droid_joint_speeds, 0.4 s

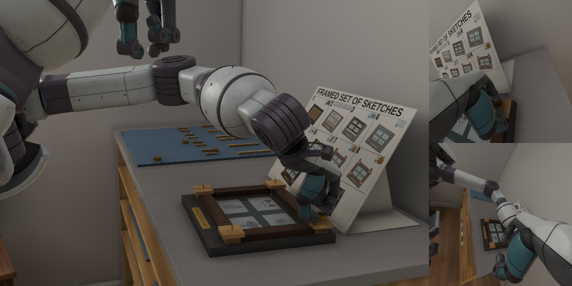R joints 140 98 -44 120 132 -103 -4, 342 -445 383, 0 0 -100, 71 71 0, 16, tips 24 32 133, 26 84 135, 8 55 93. L joints 134 -16 -96 72 64 -100 110, 713 -364 43, 1 2 -100, -91 -41 -2, 7, tips 24 -38 132, 26 -77 135, 9 -54 85. Torso joints 280. Base. Camera 167 -1109 427, 38 89 -24, 92 -39 0

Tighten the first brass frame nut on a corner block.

[0.00, 0.01, 0.00, 0.00, 0.00, 0.00, -0.01, 0.86, 0.000, 0.000, 0.000, 0.000, 0.000, 0.000, 0.000, 0.000, 0.000, -0.16, 0.47, 0.17, 0.48, -0.22, 0.99, -1.56, 1.00, 0.000, 0.000, 0.000, 0.002, 0.003, 0.001, 0.000, -0.001, -0.007, 0.001, 0.000, 0.000, 0.000]
